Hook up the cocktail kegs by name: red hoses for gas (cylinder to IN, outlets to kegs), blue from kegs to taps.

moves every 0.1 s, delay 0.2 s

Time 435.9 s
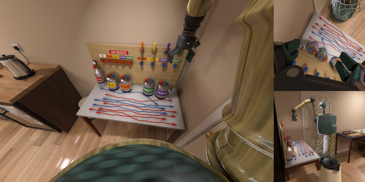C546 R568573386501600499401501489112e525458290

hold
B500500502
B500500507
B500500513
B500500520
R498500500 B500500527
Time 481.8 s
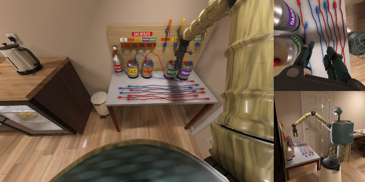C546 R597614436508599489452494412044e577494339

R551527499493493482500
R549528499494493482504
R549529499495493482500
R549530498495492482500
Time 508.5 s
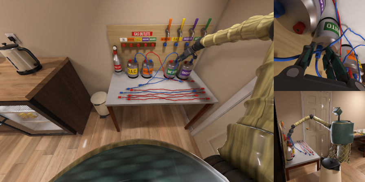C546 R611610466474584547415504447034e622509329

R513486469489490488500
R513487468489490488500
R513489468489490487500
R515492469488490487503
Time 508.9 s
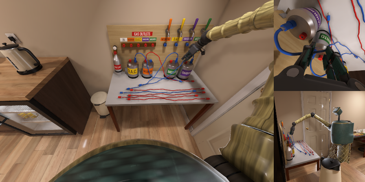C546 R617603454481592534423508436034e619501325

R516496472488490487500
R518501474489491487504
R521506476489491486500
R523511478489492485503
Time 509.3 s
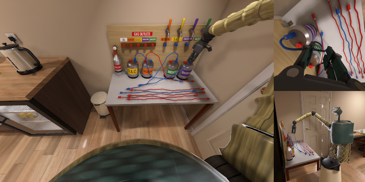C546 R623600441495598517435510424037e613494323

R525518481489492485500
R526523484490492485503
R528529487490492485500
R529533489491492484504
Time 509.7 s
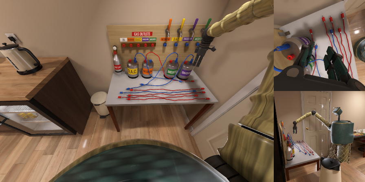C546 R634604432514599503447510416041e606492326

R529536491491492484500
R528537491492491484503
R527537492493490484500
R525535492494490485503
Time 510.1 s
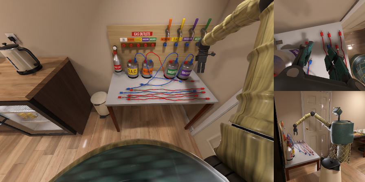C546 R646617427536593492459508409048e598497335

R522534492494489485500
R520533493495488485500
R519531493495488485500
R519529492496488485505
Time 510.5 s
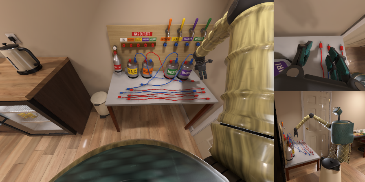C546 R657633424556582491475506403054e588507346

R518527493497488486500
R517526492497488486500
R515522493497489487500e461538521
R510515495498492491500e470531515
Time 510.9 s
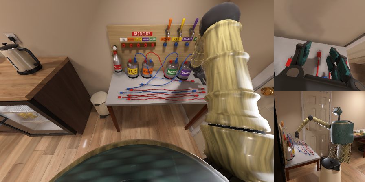C546 R666645421573568498494503400059e573519356

R506508496499496495500e480520509
R502503498e491510504
R500500500500499499500e497503501
hold
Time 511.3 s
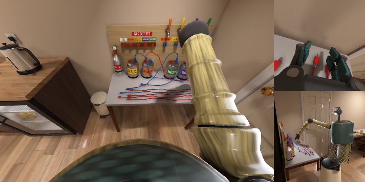C546 R671652418582558505506500400059e560532363

hold
R499501499500501500471
R498508498
R498516498500502500500
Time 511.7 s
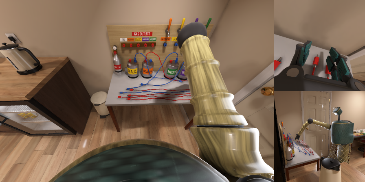C546 R671652419582557506507500400059e560532363

R499518499
R500517500500501500500
R499514500500501500500
R499511499
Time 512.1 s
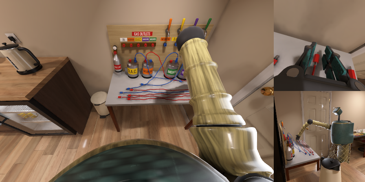C546 R671658418582557504504500400030e560538364

R499506499
hold
hold
R500499500500500500470
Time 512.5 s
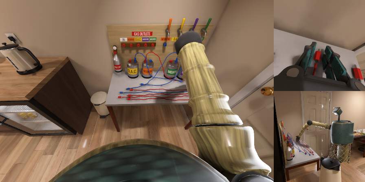C546 R671662418582557503503500400030e560541365

hold
hold
hold
R499497500
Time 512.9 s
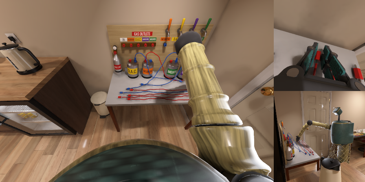C546 R671662418582557503503500400019e560541365

R499488500501501501500
R498477501502502503500
R492467502504504506500
R485461504506507509500
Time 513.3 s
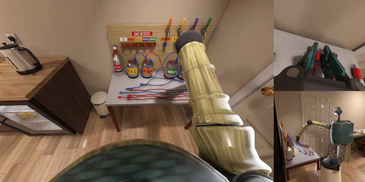C546 R670659418581558503502501400019e562535363

R479464507508509512500
R474469509509510513500
R472473510509510513500
R472474510509509513500
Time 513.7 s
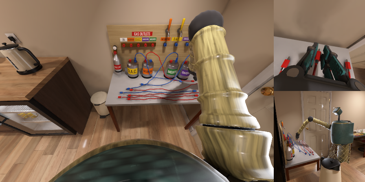C546 R663644421572569501491511401019e571515355

R471474510509509513500
R472474509509510514500
R472473510509510514500
R472473510509510513500
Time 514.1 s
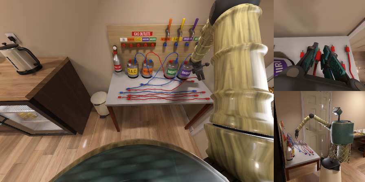C546 R651633425559581502474521406019e579502345

R471473511509510513500
R471473510509510513500
R472473510509509513500e521483478
R472474510509509513500e520485479
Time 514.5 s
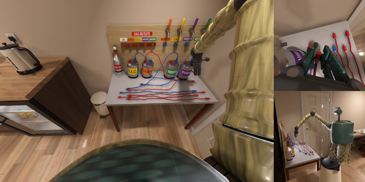C546 R640623429545589505458526413019e585495338

R473475511509510513500
R473476513510510513500
R473479515510509513500
R474482517509509513500
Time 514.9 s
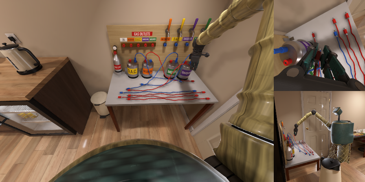C546 R627611434526595514439528426019e593487328

R475484519509509513500
R474487522509509513500
R475490524509509513500
R476493526510510513500
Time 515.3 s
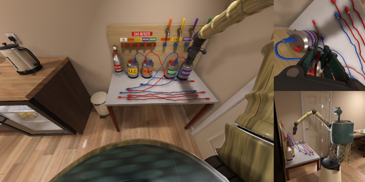C546 R615604442511596525425524439019e598487325

R477496528510510513500
R478498531510509513500
R478499532510509513500
R478501532509509513500
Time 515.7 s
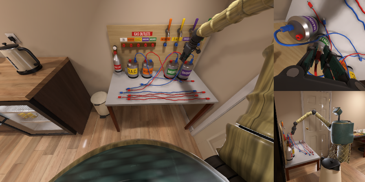C546 R606601452499593536414517452019e600489326

R480504530509509512500
R482508526509508511500
R488513517507506508500
R495517508504503504500
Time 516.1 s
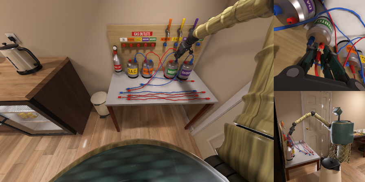C546 R596602467487586550405504468019e604498332

R498513502
hold
R499499499500500500500
hold
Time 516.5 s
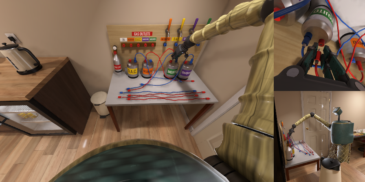C546 R593607471484582555404500472019e605501334

hold
R500500500
R500500500
R500500500
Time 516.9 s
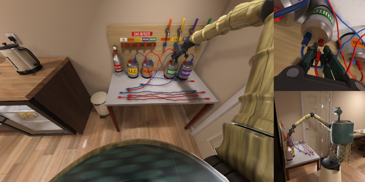C546 R593607471484582555404500472019e605501334

hold
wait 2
R497504500
R496509500
R497510500
